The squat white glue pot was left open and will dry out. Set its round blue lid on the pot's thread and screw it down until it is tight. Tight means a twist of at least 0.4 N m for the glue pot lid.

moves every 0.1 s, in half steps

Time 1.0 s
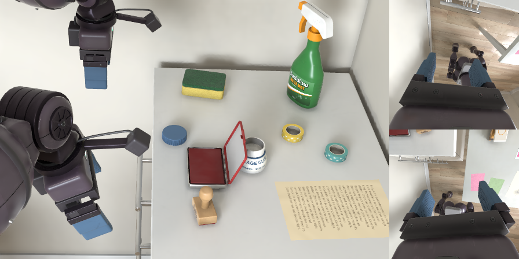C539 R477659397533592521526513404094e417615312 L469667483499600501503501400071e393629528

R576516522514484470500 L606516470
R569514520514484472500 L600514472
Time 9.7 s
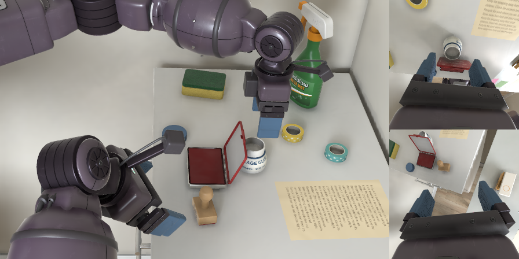C539 R498663404555571544549516414094e463674308 L545682472499600500503500400071e466639504

L501500497e496468493
Le496470493
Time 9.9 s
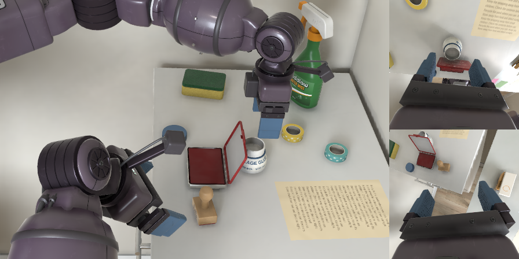C539 R498663404555571544549516414094e463674308 L546682472499600500503500400071e465635504

Le495470491
Le496468487
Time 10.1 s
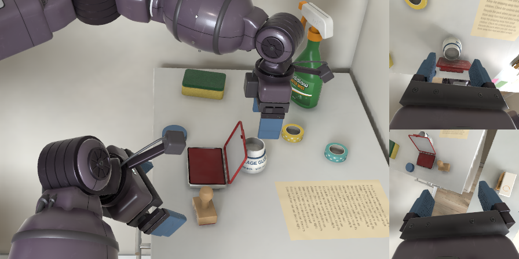C539 R498663404555571544549516414094e463674308 L546682472499600500503500400071e465632503

Le494470487
L500498500e495470485
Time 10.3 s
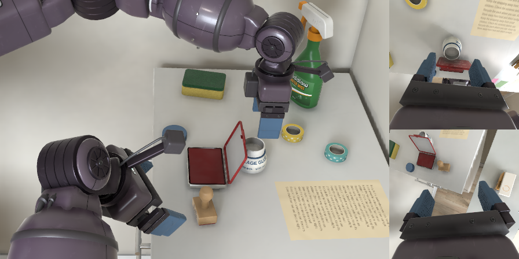C539 R498663404555570544549516414094e463674308 L545682472499600500503500400071e464628501

Le497474484
L501500497e496474482
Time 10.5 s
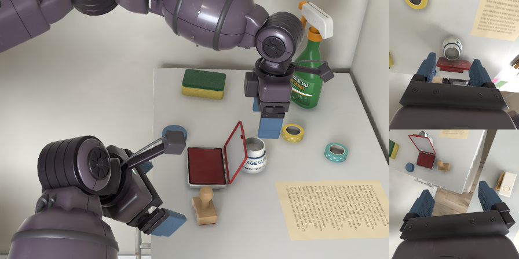C539 R498663404555571544549516414094e463674308 L546682472499600500503500400071e464626499

Le495470478
hold
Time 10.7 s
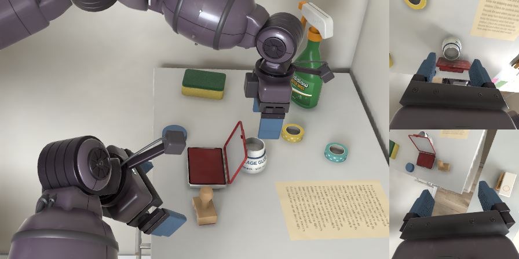C539 R498663404555571544549516414094e463674308 L546682472499600500504500400071e464622497

hold
hold
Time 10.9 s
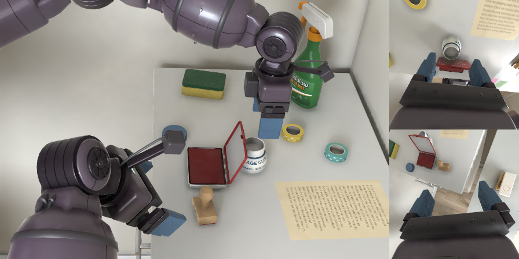C539 R498663404555571544549516414094e463674308 L545682472499600500504500400071e464622496

L500500500
hold
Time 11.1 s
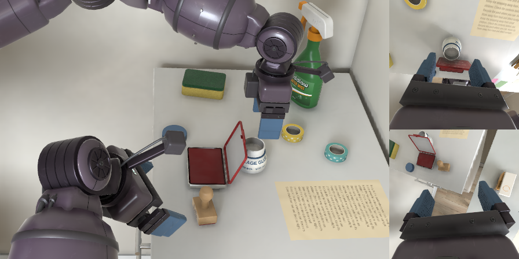C539 R498663404555571544549516414094e463674308 L546682472499600500504500400071e464622496

hold
L495528504501500497500
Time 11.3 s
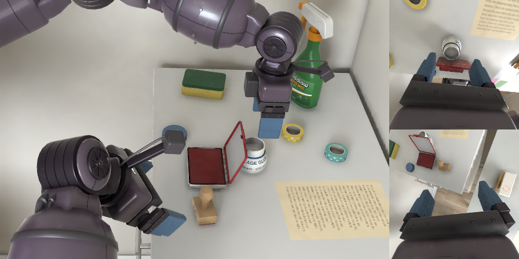C539 R498663404555570544549516414094e463674308 L545682472499600500504500400071e464622496

L491556505
L494566506
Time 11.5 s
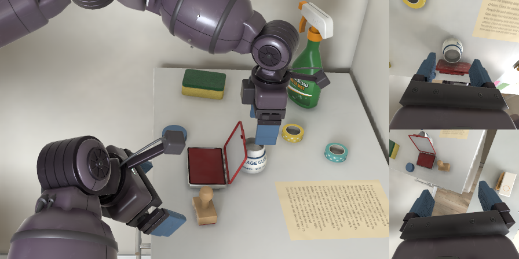C539 R498663404555571545549516414094e463674308 L545686473500600501504501400071e464623498

R500500500 L497560503
L496548501
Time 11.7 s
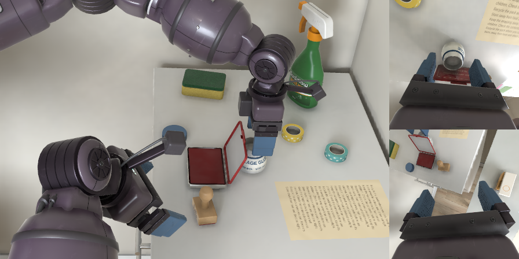C539 R498663404555571544549516414094e463674308 L544693473500600500503500400071e464626500

L498534501
L500518500
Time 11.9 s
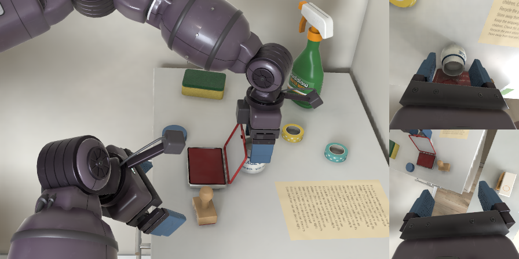C539 R498663404555570544549516414094e463674308 L544699473500600500504500400071e465628500

hold
hold
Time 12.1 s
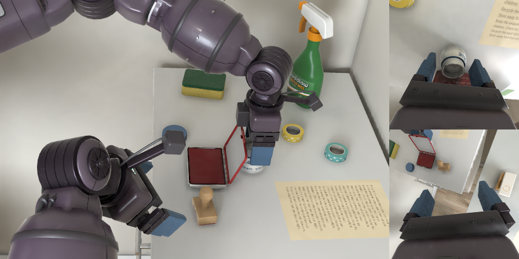C539 R498663404555571544549516414094e463674308 L544699473500600500503500400071e465629500

L500500500500500500460
L500500500500500500460
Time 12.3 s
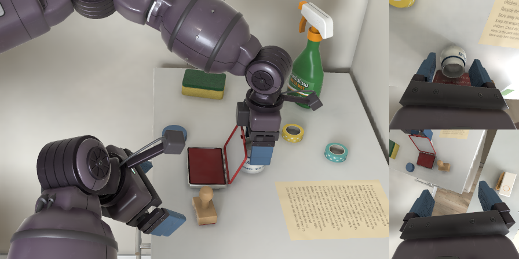C539 R498663404555570544549516414094e463674308 L544699473500600500503500400071e465629500

L500500500500502500460
L500500500
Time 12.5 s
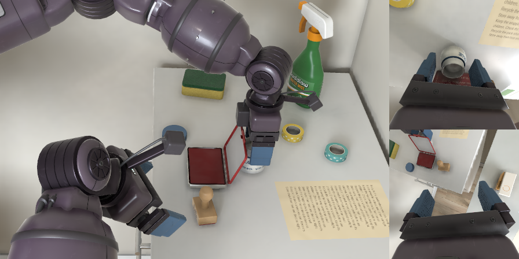C539 R498663404555571544549516414094e463674308 L544699473500600500503500400070e465629500

hold
L500500500500498500460
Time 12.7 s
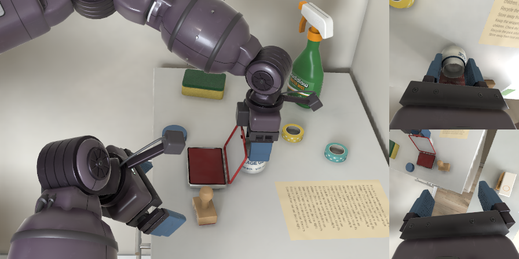C539 R498663404555571544549516414094e463674308 L544699473500600500503500400045e465629500

L500500500500498500460
L500500500500500500490
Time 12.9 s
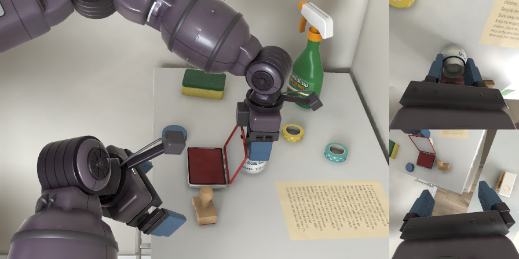C539 R498663404555571544549516414094e463674308 L544699473500600500503500400045e465629500

L500500500500502500490
L504496499500500500490
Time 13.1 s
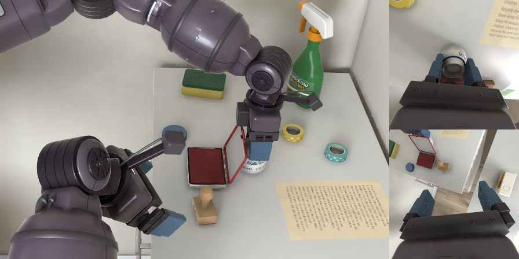C539 R498663404555571544549516414094e463674308 L544699473500600500503500400045e465629500

L508494499
L519494500
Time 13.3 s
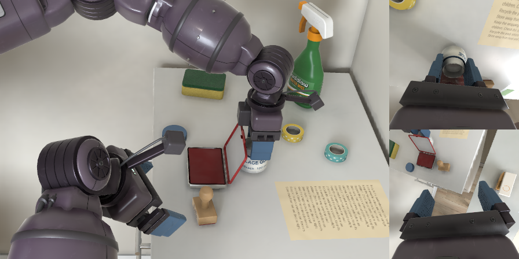C539 R498663404555571544549516414094e463674308 L544699473500600501503501400045e465629499

L530496501
L532500500
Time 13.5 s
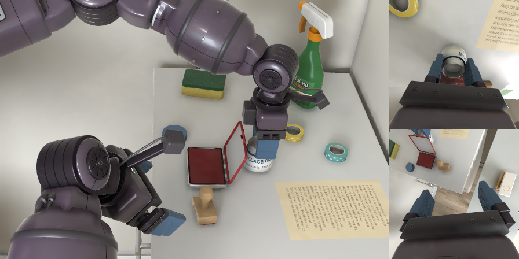C539 R498663404555570544549516414094e463674308 L547698473500600500503500400045e467631497

L530504501
L519504500
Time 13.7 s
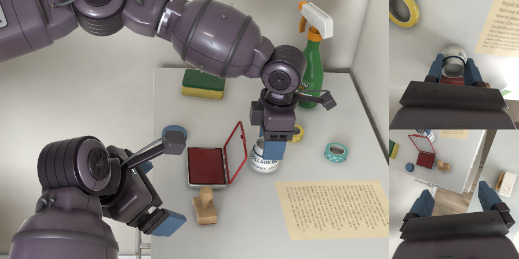C539 R498663404555571544549516414094e463674308 L550699473500600501503501400045e468635493

L511506501
hold
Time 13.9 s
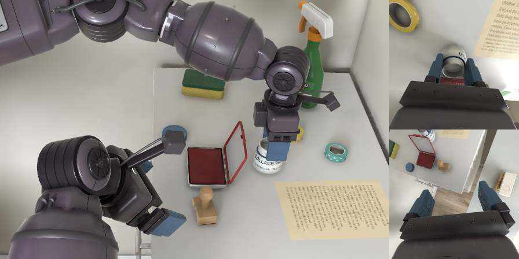C539 R498663404555571544549516414094e463674308 L552699473500600501503501400045e469636492

hold
hold
L500504500500500500527
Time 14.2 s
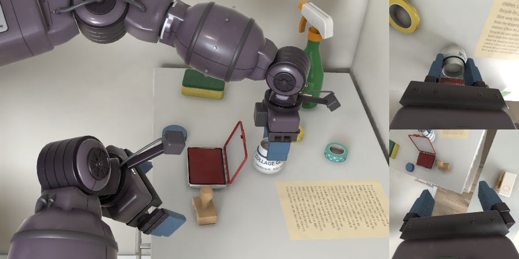C539 R498663404555571544549516414094e463674308 L552699473501600501503501400045e469636492

hold
hold
hold
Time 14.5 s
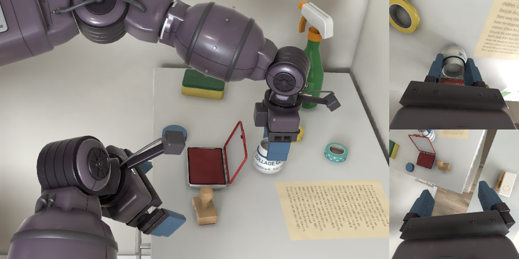C539 R498663404555571544549516414094e463674308 L552699473501600501503501400047e469636492

hold
hold
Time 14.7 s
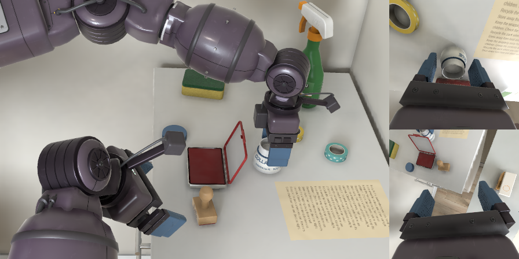C539 R498664404555571544549516414094e463674308 L552700473500600501503501400072e469637492

hold
hold
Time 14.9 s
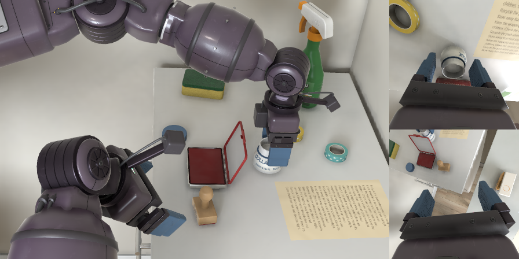C539 R498663404555570545549516414094e463674308 L552699473501600501503501400072e469636492

L500488500
L500466500
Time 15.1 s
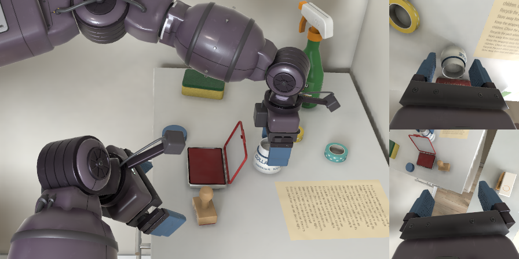C539 R498663404555571544549516414094e463674308 L552699473500600501503501400072e469636492

L496440501
L489424504e486454509
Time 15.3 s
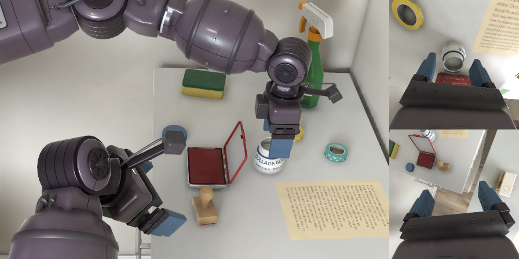C539 R498663404555570545549516414094e463674308 L552692474501600501503501400072e468633492

L472428511500490500500e476440529
L447446519500468500500e460440565
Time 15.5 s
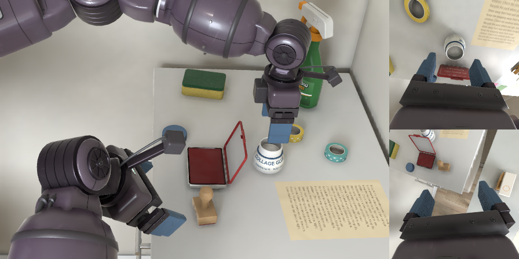C539 R498663404555571545549516414094e463674308 L551686474501600501504501400072e466626495

L426468530498448501500e449448590
L417488535498434501500e445466597
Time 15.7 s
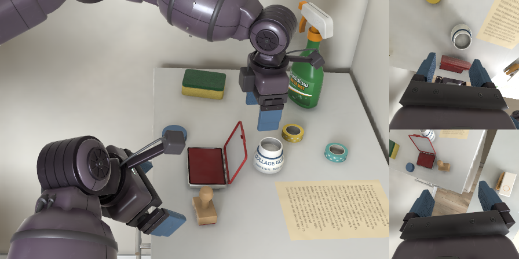C539 R498663404555570545549516414094e463674308 L542680477501600500525500403072e460620505

L413500536501428502500e443482596
L412506534499426503500e441502597
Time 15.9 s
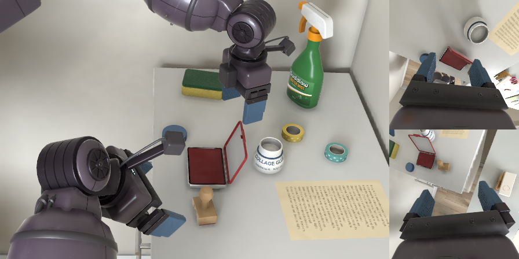C539 R498664404555571545549516414094e463674308 L532680481501600501550501413072e454618515

L414506534498426501500e441504586
L414514534500426500500e443510577
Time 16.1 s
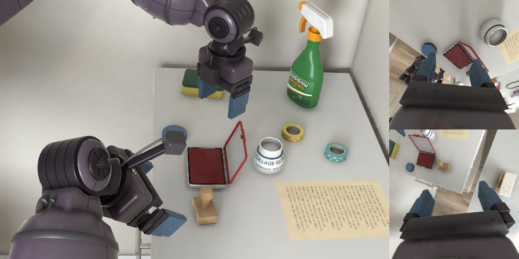C539 R498663404555571545549516414094e463674308 L523681485501600501572500430072e447619525

L421526528501426502500e451516564
L434538523499426503500
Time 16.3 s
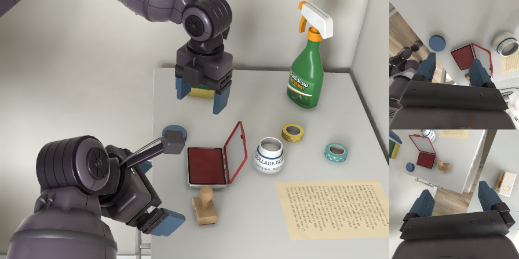C539 R498663404555571545549516414094e463674308 L514683488500600501588500453072e442620532

L449536516498430501500
L459532511498436501500
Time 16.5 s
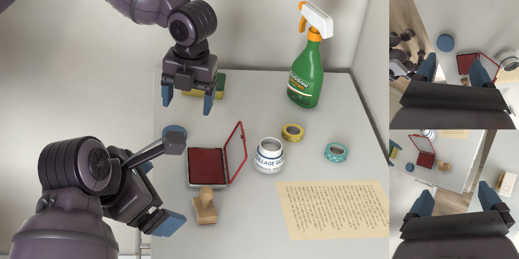C539 R498663404555571545549516414094e463674308 L508687490500600501597500478072e438621537

L471528507498446501500
L482524504501462502500
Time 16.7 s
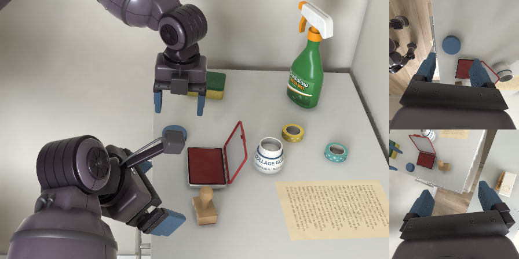C539 R498663404555571545549516414094e463674308 L504690490500600500600500499072e436622539

L490512501501478502500e497516509
L496504501500490500500e498512507
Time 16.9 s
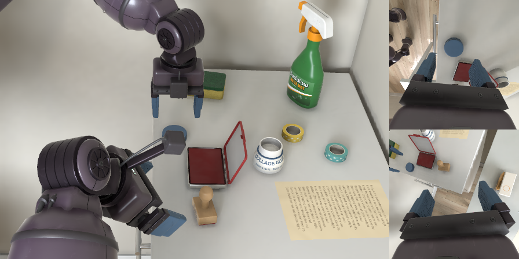C539 R498663404555571545549516414094e463674308 L503692490500600501600500508072e436624540

L499502503
R500500500
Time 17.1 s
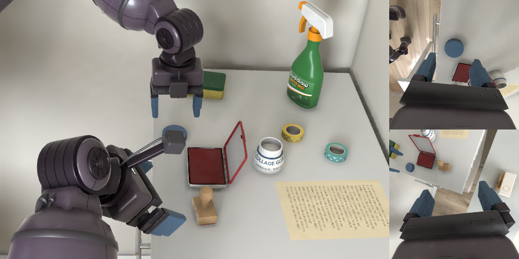C539 R498663404555571544549516414094e463674308 L503692491500600501600500509072e435624540

hold
hold
